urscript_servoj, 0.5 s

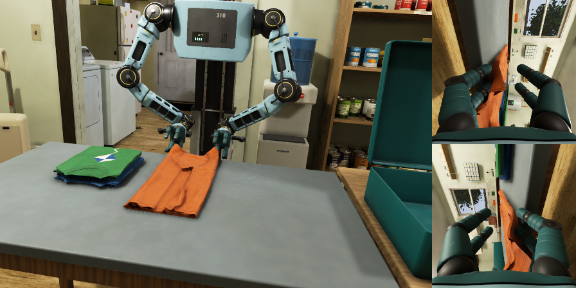R joints 21 26 -113 89 -64 -98 -56, 318 -97 37, 99 0 -13, -13 0 -99, 40, tips 19 -28 131, 19 28 131, -19 28 131, -19 -28 131. L joints 21 24 -113 87 -64 -98 -56, 320 86 38, 99 0 -12, 12 1 99, 40, tips 19 28 131, 19 -28 131, -19 -28 131, -19 28 131. Torso joints 807. Base. Camera 1447 208 413, -95 -11 -30, -14 99 6
servoj([0.3663, 0.4533, -1.9644, 1.5471, -1.1210, -1.7114, -0.9726]) # right
rq_move(165) # right
set_thumb([0.019, -0.028, 0.131]) # right
set_index([0.019, 0.028, 0.131]) # right
set_middle([-0.019, 0.028, 0.131]) # right
set_ring([-0.019, -0.028, 0.131]) # right
servoj([0.3690, 0.4203, -1.9664, 1.5217, -1.1182, -1.7122, -0.9742]) # left
rq_move(163) # left
set_thumb([0.019, 0.028, 0.131]) # left
set_index([0.019, -0.028, 0.131]) # left
set_middle([-0.019, -0.028, 0.131]) # left
set_ring([-0.019, 0.028, 0.131]) # left
set_torso([0.807])
set_base([0.000, 0.000, 0.0000])

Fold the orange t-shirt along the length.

servoj([0.3751, 0.4577, -1.9590, 1.5551, -1.1164, -1.7031, -0.9775]) # right
rq_move(163) # right
set_middle([-0.019, 0.028, 0.132]) # right
set_ring([-0.019, -0.028, 0.132]) # right
servoj([0.3799, 0.4258, -1.9597, 1.5302, -1.1124, -1.7019, -0.9789]) # left
set_thumb([0.019, 0.029, 0.131]) # left
